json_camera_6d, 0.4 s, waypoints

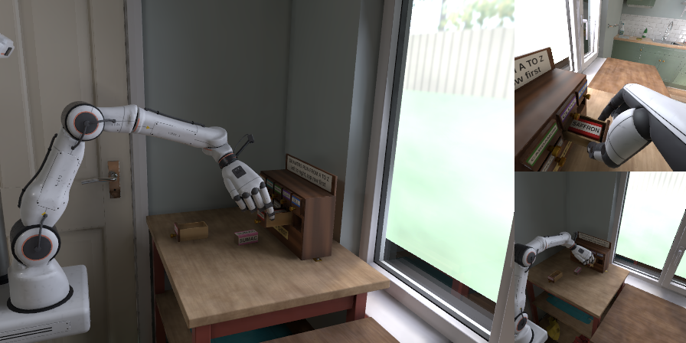R 31 131 1373, 42 82 39, 37 24 -90, 29, tips 20 31 176, 20 100 178, 9 64 90, -15 60 80, -31 60 72. Base. Camera 600, 3 -97 -25
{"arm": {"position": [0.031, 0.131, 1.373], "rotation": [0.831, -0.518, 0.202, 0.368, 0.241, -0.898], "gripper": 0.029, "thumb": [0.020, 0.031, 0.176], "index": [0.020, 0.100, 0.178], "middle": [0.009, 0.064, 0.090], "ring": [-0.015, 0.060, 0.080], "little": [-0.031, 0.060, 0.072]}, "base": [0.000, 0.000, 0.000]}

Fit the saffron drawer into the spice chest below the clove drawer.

{"arm": {"position": [0.041, 0.130, 1.377], "rotation": [0.829, -0.521, 0.201, 0.369, 0.242, -0.897], "gripper": 0.014, "thumb": [0.023, 0.060, 0.169], "index": [0.024, 0.072, 0.171], "middle": [0.009, 0.064, 0.090], "ring": [-0.015, 0.061, 0.080], "little": [-0.031, 0.060, 0.072]}, "base": [0.000, 0.000, 0.000]}
